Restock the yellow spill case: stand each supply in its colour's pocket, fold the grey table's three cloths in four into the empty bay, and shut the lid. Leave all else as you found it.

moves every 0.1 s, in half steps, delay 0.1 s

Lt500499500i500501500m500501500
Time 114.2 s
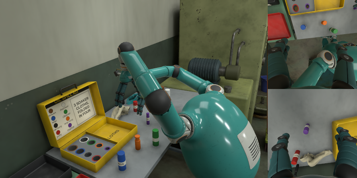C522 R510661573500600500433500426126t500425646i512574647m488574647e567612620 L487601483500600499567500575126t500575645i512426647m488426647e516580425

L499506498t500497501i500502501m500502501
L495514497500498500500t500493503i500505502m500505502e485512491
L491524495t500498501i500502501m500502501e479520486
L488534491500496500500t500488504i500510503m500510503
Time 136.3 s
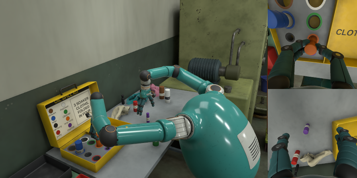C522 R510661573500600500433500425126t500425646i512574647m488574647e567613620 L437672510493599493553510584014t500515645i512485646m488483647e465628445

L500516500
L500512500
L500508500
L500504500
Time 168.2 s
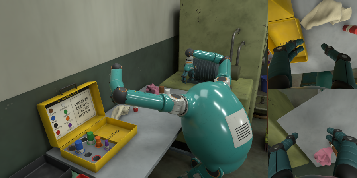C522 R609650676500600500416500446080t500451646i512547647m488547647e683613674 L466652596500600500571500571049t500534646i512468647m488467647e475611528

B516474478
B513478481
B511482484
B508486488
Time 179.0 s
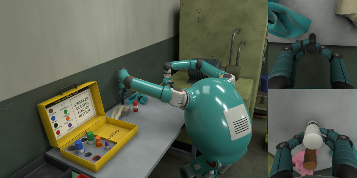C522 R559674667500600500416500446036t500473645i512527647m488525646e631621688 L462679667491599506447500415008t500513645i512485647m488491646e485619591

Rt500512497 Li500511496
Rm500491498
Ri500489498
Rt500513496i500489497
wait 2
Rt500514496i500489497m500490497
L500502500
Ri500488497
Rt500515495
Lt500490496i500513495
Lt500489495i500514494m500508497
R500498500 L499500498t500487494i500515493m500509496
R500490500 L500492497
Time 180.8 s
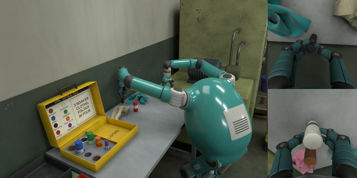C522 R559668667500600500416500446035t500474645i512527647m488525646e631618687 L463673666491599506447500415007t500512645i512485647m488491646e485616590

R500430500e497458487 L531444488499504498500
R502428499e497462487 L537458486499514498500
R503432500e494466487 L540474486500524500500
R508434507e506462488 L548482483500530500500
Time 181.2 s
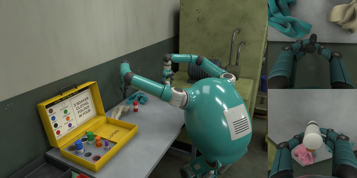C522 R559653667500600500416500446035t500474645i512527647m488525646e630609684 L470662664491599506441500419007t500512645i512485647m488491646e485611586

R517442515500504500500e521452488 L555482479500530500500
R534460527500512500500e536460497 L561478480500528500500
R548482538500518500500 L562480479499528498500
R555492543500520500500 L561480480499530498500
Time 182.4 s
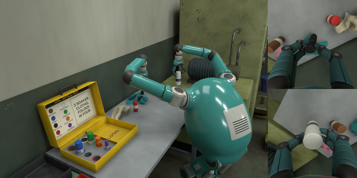C522 R590642692500600500402500481035t500474645i512527647m488525646e662605689 L511649650497599511403499477007t500512645i512485647m488491646e485604576

R536500530500514500500 L540486486499520498500
R525500521500510500500 L530492489499514498500
R517500515500506500500 L519496492500510500500
R509498508 L510496497
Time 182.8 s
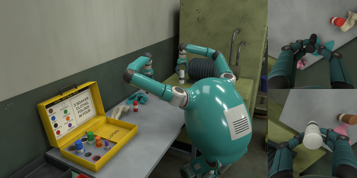C522 R596643697500600500401500489035t500474645i512527647m488525646e668605689 L518647648499599510401500488007t500512645i512486647m488491646e485603576

hold
hold
hold
hold
hold
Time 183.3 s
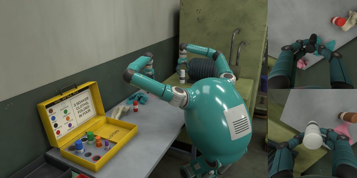C522 R597642698500600500401500489035t500474645i512527647m488525646e668605689 L519647647499599511401500489007t500512645i512486647m488491646e485603576

R499498498
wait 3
B500501501
B500503503
B499506506
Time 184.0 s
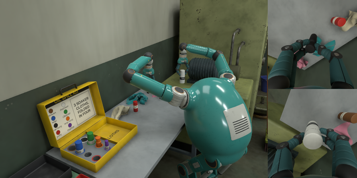C522 R596642698500600500401500489035t500474645i512527647m488525646e667605689 L518647647499599510401500489007t500512645i512486647m488491646e485603576

B499508509
B499511512
B499514516
B499517519
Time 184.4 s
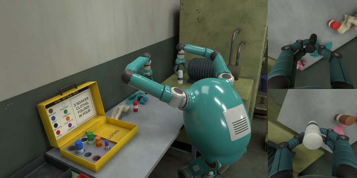C522 R589642695500600500401500486035t500474645i512527647m488525646e659605688 L513647642498599510401500486007t500512645i512486647m488491646e481603568

B498519521
B498522524
B498524527
B497526529
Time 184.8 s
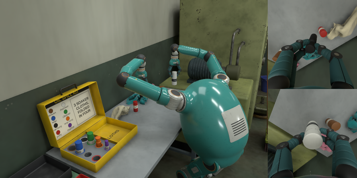C522 R573642687500600500402500479035t500474645i512527647m488525646e642605685 L500647629497599510402500479007t500512645i512486647m488491646e473603553

Lt500492497i500513494m500503499 B497528531
B497530534
L499500498 B497532536
B496534537
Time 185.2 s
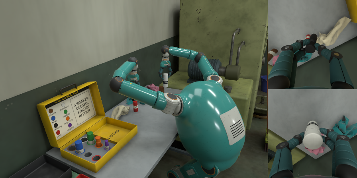C522 R550642675500600500405500469035t500474645i512527647m488525646e619605679 L484647610497599510405500469007t500512645i512486646m488491646e465603530

B496535538
B496536540
B496537542
B496538542
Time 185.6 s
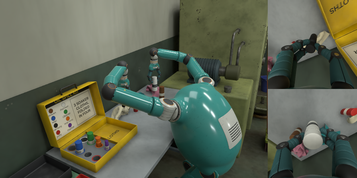C522 R525642656500600500409500458035t500474645i512527647m488525646e592605669 L467647584495599510409500458007t500512645i512486646m488491646e458603502

B496538542
B496538543
B496539544
B496539544
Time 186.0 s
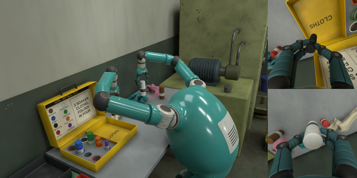C522 R497642630500600500417500445035t500474645i512527647m488525646e565605654 L451647550494599509417500445007t500512645i512486646m488491646e454603471

B495539543
B495538543
B496538542
B497536540
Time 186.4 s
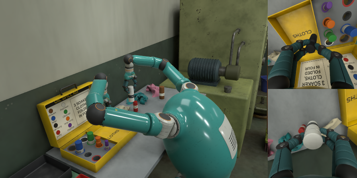C522 R479642606500600500424500436035t500474645i512527647m488525646e540605636 L442647521493599508424500436007t500512645i512486646m488491646e454603440

B496535539
B496534539
B497533537
B497532535
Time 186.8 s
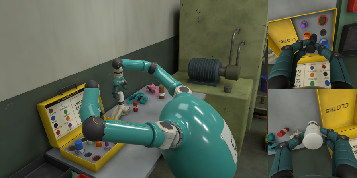C522 R462642580500600500432500427035t500474645i512527647m488525646e520605617 L436647491492599507432500427007t500512645i512486646m488491646e458603412

B497529532
B497527530
B498525528
B498523526
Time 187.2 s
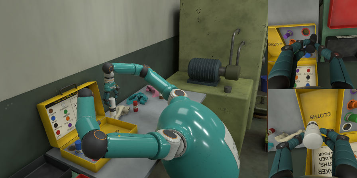C522 R451642557500600500439500421035t500474645i512527647m488525646e506605601 L434647466491599506439500421007t500512645i512486646m488491646e463603391

B498521523
B498518520
B499515517
B499513514
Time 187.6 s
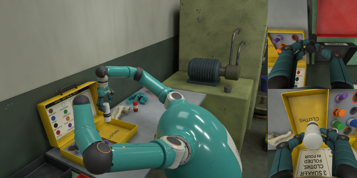C522 R445642539500600500445500416035t500474645i512527647m488525646e497605589 L434647447491599506445500416007t500512645i512486646m488491646e468603377

B499510511
B499507508
B500504505
hold
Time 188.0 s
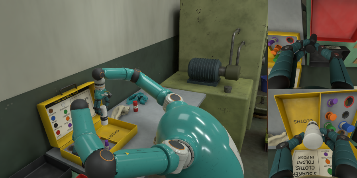C522 R443642533500600500448500415035t500474645i512527647m488525646e494605584 L434647441491599506448500415007t500512645i512486646m488491646e470603371

hold
hold
hold
hold
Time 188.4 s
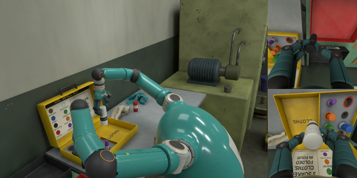C522 R442642533500600500448500415035t500474645i512527647m488525646e494605584 L434647441491599505448500415007t500512645i512486646m488491646e470603371

hold
R500500500
Li500512495m500502500
hold
hold
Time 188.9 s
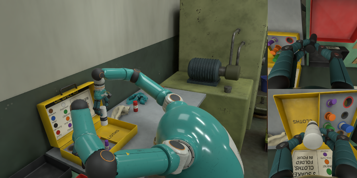C522 R442642533500600500448500415035t500474645i512527647m488525646e493605584 L434647441491599505448500415007t500512645i512486646m488491647e470603371

R490500497
R481500495
R469500494
R458500492
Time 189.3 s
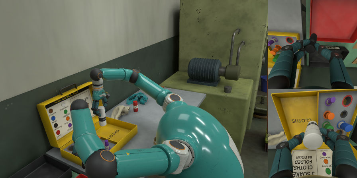C522 R438643532500600500448500415035t500474645i512527647m488525646e491606581 L434647441491599505448500415007t500512645i512486646m488491647e470603371

R447502488
R443502486
R440502486
R440502486
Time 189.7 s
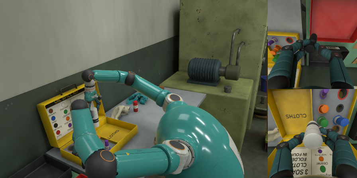C522 R426643530501600500448500415035t500474645i512527647m488525646e484607572 L434647441491599505448500415007t500512645i512486646m488491647e470603371

R440502486
R442504487
R447516488501502502500e479502451
R456530489
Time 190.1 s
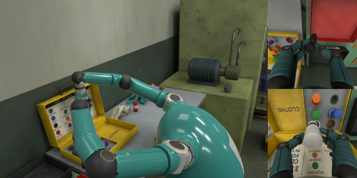C522 R414645527501600500447500415035t500474645i512527647m488525646e477608560 L434647441491599505448500415007t500512645i512486646m488491647e470603371

R475544494
R490556497
R498552501
R500542500
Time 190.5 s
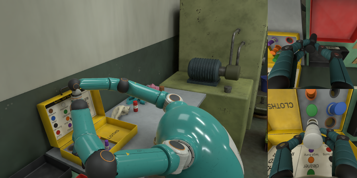C522 R410656526500600500447501415035t500474645i512527647m488525646e475613560 L434647441491599505448500415007t500512645i512486646m488491647e470603371

R500528500
R500518500
R501508502
hold
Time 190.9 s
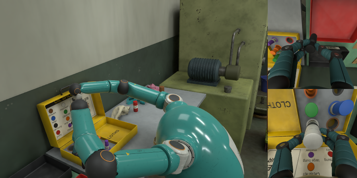C522 R410661526500600500447500415035t500474645i512527647m488525646e475616561 L434647441491599505448500415007t500512645i512486646m488491647e470603371

hold
hold
R500502500
R498506501498500501500
R497510502
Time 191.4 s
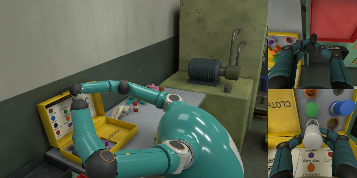C522 R410662527500600500447500415035t500474645i512527647m488525646e475616562 L434647441491599505448500415007t500512645i512486646m488491647e470603371

R498514504498500501500
R500516503
R500518503
R500522500
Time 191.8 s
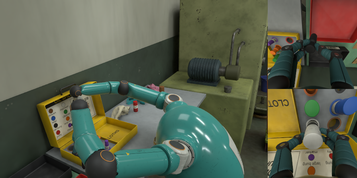C522 R409666527499600499447499415035t500474645i512527647m488525646e475618563 L434647441491599505448500415007t500512645i512486646m488491647e470603371

R500522500
R500520500
R500520500
R500518500e498504501
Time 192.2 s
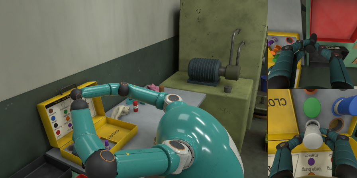C522 R409671527499600499447499415035t500474645i512527647m488525646e475621564 L434647441491599505448500415007t500512645i512486646m488491647e470603371

R500514500e502500503
R500508500
R500506500
hold
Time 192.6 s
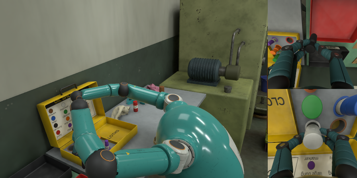C522 R409673527499600499447499415035t500474645i512527647m488525646e475621564 L434647441491599505448500415007t500512645i512486646m488491647e470603371

hold
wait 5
R500500503t500507498i500493499m500495499
Rt500500499i500499500m500499500
R500500500t500499500i500501500m500501500
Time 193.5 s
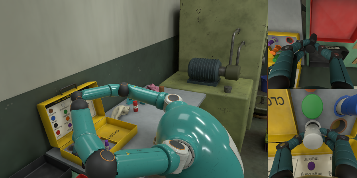C522 R409673527499600499447499415038t500472645i512528647m488525647e475621564 L434647441491599505448500415007t500512645i512486646m488491647e470603371

Rt500498500i500503500m500503500
Rt500497500i500504500m500504500
Rt500492500i500508500m500509500
Rt500492500m500509500
hold
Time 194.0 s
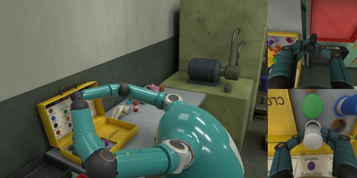C522 R409673527499600499447499415052t500465645i512535647m488533647e475621564 L434647441491599505448500415007t500512645i512486646m488491647e470603371

Rm500503500 Lm500503498
hold
hold
hold
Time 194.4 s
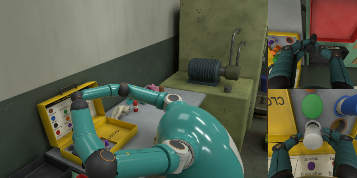C522 R409673527499600499447499415057t500463645i512536647m488536647e475621564 L434647441491599505448500415007t500512645i512486646m488491646e470603371

R500490500 L498500507
R500478500 L496500514
R500466500 L495502522
R500456500 L492504529
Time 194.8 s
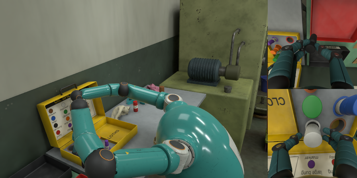C522 R409670527499600499447499415057t500463645i512536647m488536647e475619564 L434647443491599505448500415007t500512645i512486646m488491646e468602373

R500446500 L490504536
R502442503 L491504540
R512444509 L491504543
R522450518500498500500t500499501i500501500m500501500 L491506543502500499500
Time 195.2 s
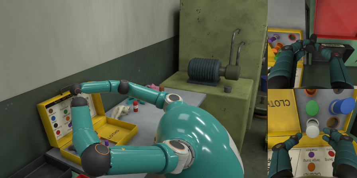C522 R410658528499600499447499415057t500463645i512536647m488536647e476614562 L432648451491599505448500415007t500512645i512486646m488491646e464602381

R532468531500496500500e524478537 L494508543503500498500
R541484539500494500500t500499500m500502500 L494508543506500498500
R546494542t500499500i500501500 L494508543506500498500
R549494543500496497500i500502500m500502500 L495508542
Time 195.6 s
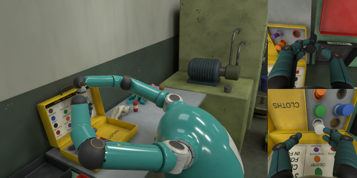C522 R417652535499600499450499414059t500462646i512537647m488537647e482611573 L430650461493599508448503415007t500512645i512486646m488491646e460603388

R548496544500494497500t500499500 L495508542503500498500
R546496542500494500500t500498500 L494508543505500496500
R546496542500496500500m500501500 L494510543506500498500
R546496542502496499500i500501500m500501500 L494510541504500499500
